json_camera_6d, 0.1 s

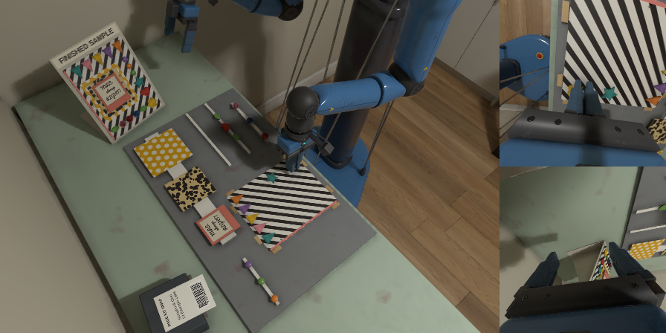R -222 -391 1125, -30 68 67, 59 68 -43, 94. L 119 -4 1015, -1 64 77, -80 45 -39, 8. Base. Camera 1692, 0 -54 -84
{"right": {"position": [-0.222, -0.391, 1.125], "rotation": [0.748, -0.265, 0.608, 0.593, 0.679, -0.433], "gripper": 0.094}, "left": {"position": [0.119, -0.004, 1.015], "rotation": [0.598, 0.621, -0.507, -0.801, 0.455, -0.389], "gripper": 0.008}, "base": [0.000, 0.000, 0.000]}

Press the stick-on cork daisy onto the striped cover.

{"right": {"position": [-0.222, -0.391, 1.125], "rotation": [0.748, -0.265, 0.608, 0.593, 0.679, -0.433], "gripper": 0.094}, "left": {"position": [0.119, -0.004, 1.015], "rotation": [0.599, 0.620, -0.506, -0.801, 0.455, -0.389], "gripper": 0.007}, "base": [0.000, 0.000, 0.000]}
